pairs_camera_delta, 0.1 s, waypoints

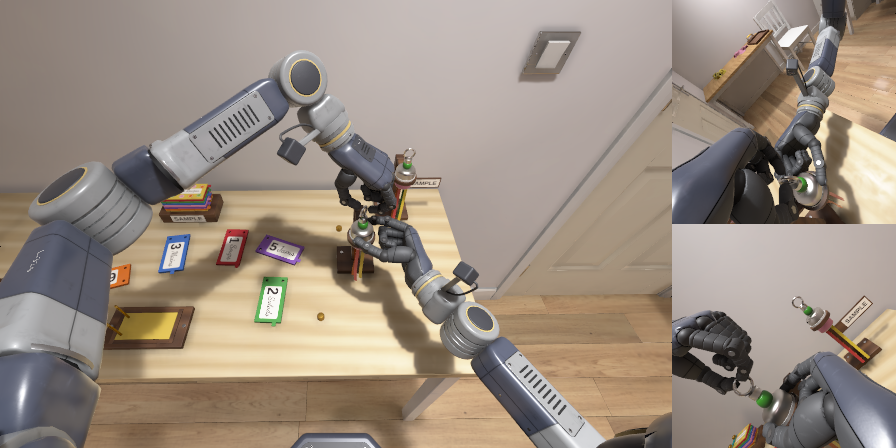R 55 16 587, -93 -29 23, 37 -70 61, 23, tips 18 20 124, 17 71 125, 7 45 63, -10 43 56, -22 42 51. L 50 -24 549, -1 65 76, -96 -22 18, 3, tips 18 -34 107, 18 -61 108, 6 -43 74, -10 -41 65, -22 -40 59. Base. Head 0 49. Camera 656, 0 -65 -76

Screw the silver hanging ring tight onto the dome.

R: position x=+0 y=+0 z=+0 grip=-15 thumb thumb_x=+1 thumb_y=+32 thumb_z=-10 index index_x=+3 index_y=-30 index_z=-11 middle middle_x=+0 middle_y=+0 middle_z=+0 ring ring_x=+0 ring_y=+0 ring_z=+0 little little_x=+1 little_y=-1 little_z=+1 | L: position x=-1 y=-4 z=-5 rotation rx=+0.1 ry=-22.4 rz=-27.2 grip=+1 thumb thumb_x=+0 thumb_y=+0 thumb_z=+0 index index_x=+0 index_y=+1 index_z=+0 middle middle_x=+0 middle_y=+0 middle_z=+0 ring ring_x=+0 ring_y=+1 ring_z=+1 little little_x=+1 little_y=+1 little_z=+1 | base forward=+0 left=+0 turn_left=+0.0 | head pan=+0.7 tilt=+0.1
